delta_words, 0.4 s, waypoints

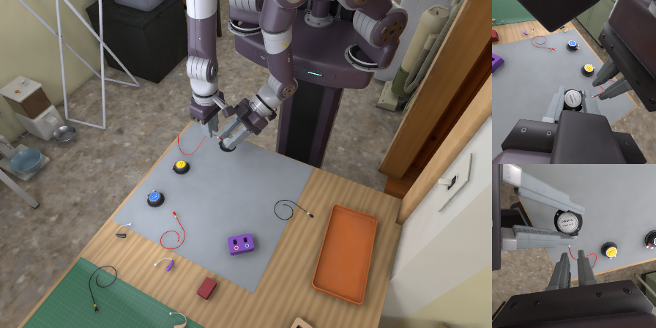R -110 731 681, 0 100 -1, -56 -1 -83, 18. L -59 734 644, -69 62 -36, -46 0 89, 35. Base. Camera 845, -1 80 60, 100 1 0

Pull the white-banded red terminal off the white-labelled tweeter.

R right 15 down 18 near 3 cw 1 L right 0 close 10 B500500500
